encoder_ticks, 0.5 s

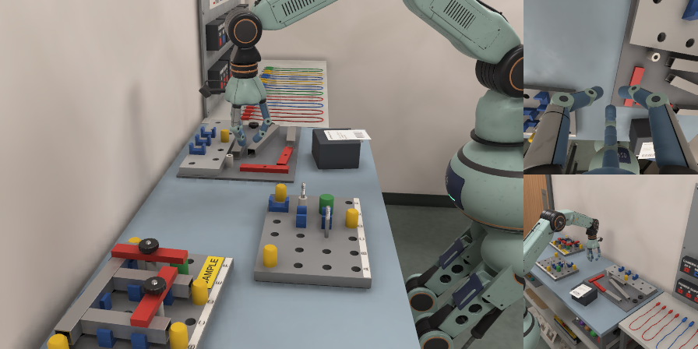R joints -15 41 67 -6 66 128, 588 143 977, -1 -6 -100, -35 -93 6, 27, tips 0 -21 147, 19 10 147, -19 11 147. Torso joints 277. Base. Camera 425 1221 1370, 11 -91 -41, -99 -12 0
1879,2516,2805,1984,2801,3502,27,0,-21,147,19,10,147,-19,11,147,277,0,0,2048

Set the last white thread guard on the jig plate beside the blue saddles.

1985,2620,2675,2027,2813,3471,27,0,-21,147,19,10,147,-18,10,147,277,0,0,2048
